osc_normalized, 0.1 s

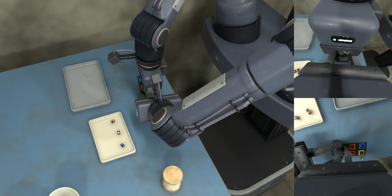R 465 -23 819, 0 0 -100, -28 -96 0, 9. L 464 -5 816, -23 -79 -57, -96 28 0, 42. Camera 736 463 1511, -30 -53 -79, -88 47 1

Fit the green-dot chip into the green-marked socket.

[0.000, 0.000, 0.000, 0.000, 0.000, 0.000, 0.57, 0.000, 0.000, 0.000, 0.000, 0.000, 0.000, 0.24]
